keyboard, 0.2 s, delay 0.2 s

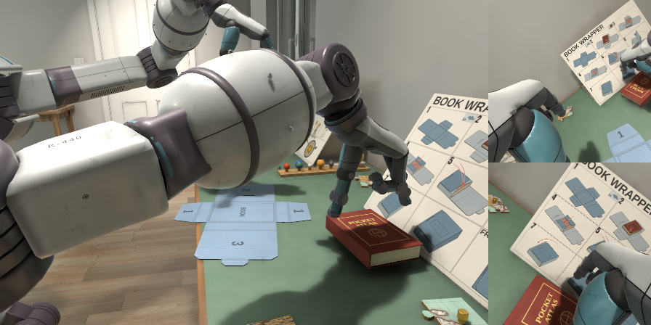R 219 247 557, 1 100 0, 97 0 26, 85, tips 21 -14 152, 22 129 153, 8 54 93. L 11 36 818, 0 100 0, -100 0 -1, 85, tips 22 14 152, 22 -129 153, 8 -54 93. Base. Camera 1145, -1 28 96, 100 3 0

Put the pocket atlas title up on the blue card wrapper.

R> f14 s1 x1
